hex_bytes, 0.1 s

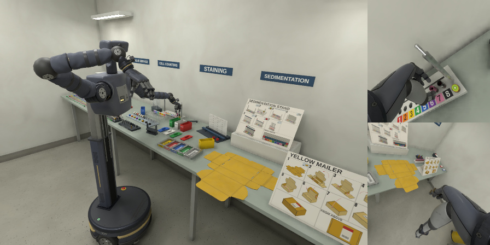R -204 245 996, 0 100 0, 97 0 -25, 96, tips 15 -12 123, 21 106 124, 4 106 125, -13 107 122, -28 104 102. L -50 705 2158, 1 100 -1, -69 0 -73, 14, tips 16 -26 124, 15 -67 126, 6 -44 74, -10 -40 65, -21 -39 60. Base. Camera 777, 1 36 93, 100 -2 0

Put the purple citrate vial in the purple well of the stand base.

80080080080080080000080080080080080080080080080080080080080080080083C89879C8047FF80EDB6800800800800800800800800800800800800800800800800800800
